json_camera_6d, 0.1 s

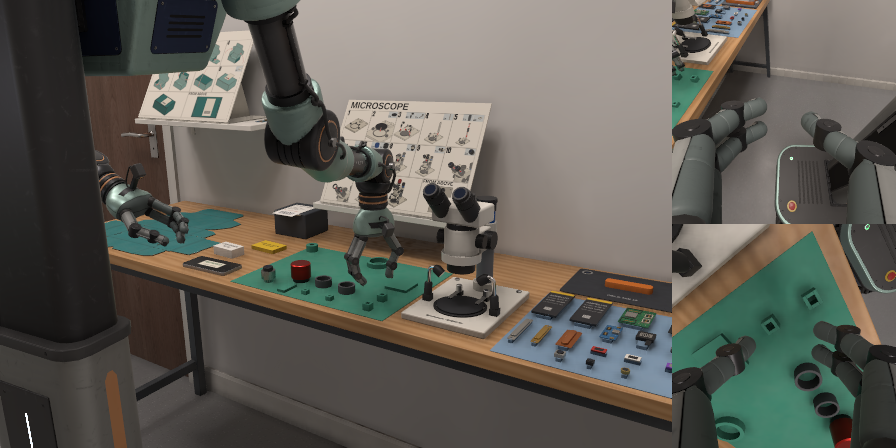R 83 106 1345, 4 96 27, -92 14 -38, 50, tips 0 -34 146, 12 34 147, -12 33 147. L -306 22 1171, 79 54 -30, -49 25 -83, 30, tips 0 24 145, 12 -23 146, -12 -23 146. Base. Camera 532, -3 -96 -27
{"right": {"position": [0.083, 0.106, 1.345], "rotation": [0.401, 0.233, -0.886, -0.915, 0.141, -0.377], "gripper": 0.050, "thumb": [0.000, -0.034, 0.146], "index": [0.012, 0.034, 0.147], "middle": [-0.012, 0.033, 0.147]}, "left": {"position": [-0.306, 0.022, 1.171], "rotation": [0.377, -0.802, -0.464, -0.490, 0.253, -0.834], "gripper": 0.030, "thumb": [0.000, 0.024, 0.145], "index": [0.012, -0.023, 0.146], "middle": [-0.012, -0.023, 0.146]}, "base": [0.000, 0.000, 0.000]}

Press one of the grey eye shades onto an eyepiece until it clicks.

{"right": {"position": [0.083, 0.106, 1.345], "rotation": [0.401, 0.233, -0.886, -0.915, 0.141, -0.377], "gripper": 0.051, "thumb": [0.000, -0.034, 0.146], "index": [0.012, 0.033, 0.147], "middle": [-0.012, 0.033, 0.147]}, "left": {"position": [-0.306, 0.021, 1.171], "rotation": [0.378, -0.802, -0.463, -0.490, 0.251, -0.835], "gripper": 0.030, "thumb": [0.000, 0.024, 0.145], "index": [0.012, -0.023, 0.147], "middle": [-0.012, -0.023, 0.147]}, "base": [0.000, 0.000, 0.000]}
